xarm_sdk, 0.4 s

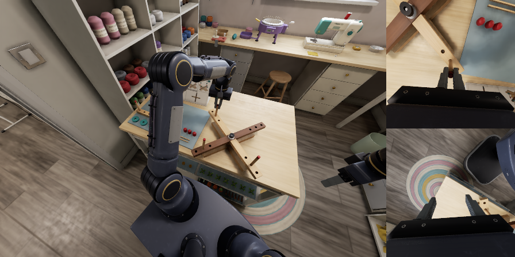R 406 -261 232, 0 0 -100, -77 64 0, 70. L 541 259 159, 0 0 -100, -32 95 0, 11. Base. Head 37 54. Camera 31 44 673, 47 36 -81, 61 -80 0
right.set_servo_cartesian([405.9, -261.3, 232.5, -179.9, -0.1, -129.9])
right.set_gripper_position(538)
left.set_servo_cartesian([540.9, 259.1, 158.6, -180.0, -0.1, -161.6])
left.set_gripper_position(83)
base.move(0.0, 0.0, 0.0)
head.move(37.3, 53.6)

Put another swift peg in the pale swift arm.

right.set_servo_cartesian([405.9, -261.2, 232.5, -179.8, -0.1, -129.9])
left.set_servo_cartesian([541.8, 259.2, 158.2, -180.0, -0.2, -161.6])
left.set_gripper_position(183)
base.move(0.1, -0.2, 0.0)
